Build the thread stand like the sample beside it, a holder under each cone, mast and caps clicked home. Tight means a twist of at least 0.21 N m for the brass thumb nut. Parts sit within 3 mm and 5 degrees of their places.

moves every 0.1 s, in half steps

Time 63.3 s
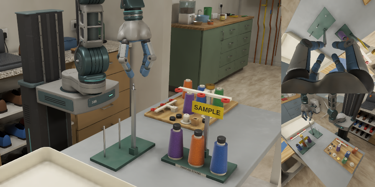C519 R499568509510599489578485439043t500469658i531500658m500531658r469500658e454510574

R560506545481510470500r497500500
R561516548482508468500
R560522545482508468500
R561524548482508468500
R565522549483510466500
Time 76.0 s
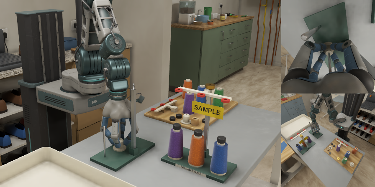C519 R483634516502600498483498401025t500480657i523500657m500524657r479500657e461513558

Rt500489500i508500500m500509500r490500500
Rt500493501m500504501
Rr498500500
hold
hold
R500476500
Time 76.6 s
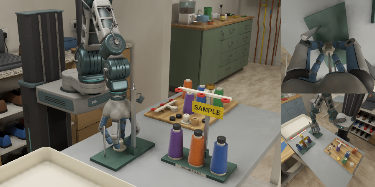C519 R483634516502600498483498401044t500468658i532500657m500532658r469500657e461513558

R500448500498500499500
R499422502
R499404502498500499500
R500394500496500499500e458492568
R500390500496500499500
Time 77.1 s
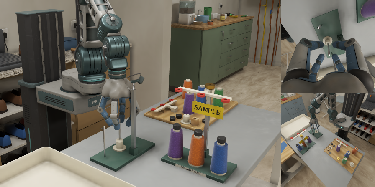C519 R483613516503600495483496401044t500468658i532500657m500532658r469500657e453510574

R500388500496500499500
R504388501496500499500
R517392513495496496500
R531402526493492491500t500499500i501500500m500501500r499500500
R553424543487486483500
